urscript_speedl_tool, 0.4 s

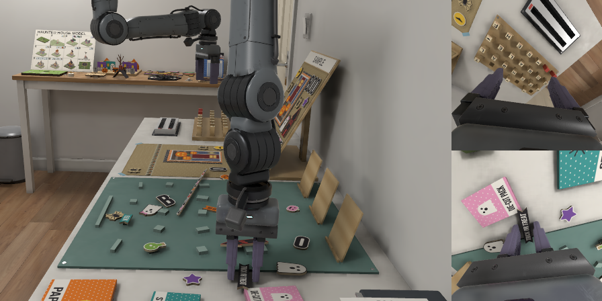R 47 397 649, 0 100 0, -100 0 7, 29. L -60 222 1648, 0 100 0, -53 0 85, 94. Base. Camera 1214, 1 29 96, 100 -4 0

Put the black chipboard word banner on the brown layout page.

speedl(in_tool([0.001, -0.001, 0.002, 0.00, 0.00, 0.00]), a=5) # right
rq_move(228) # right
speedl(in_tool([0.000, 0.000, 0.000, 0.00, 0.00, 0.00]), a=5) # left
rq_move(0) # left
set_base([0.000, 0.000, 0.000])
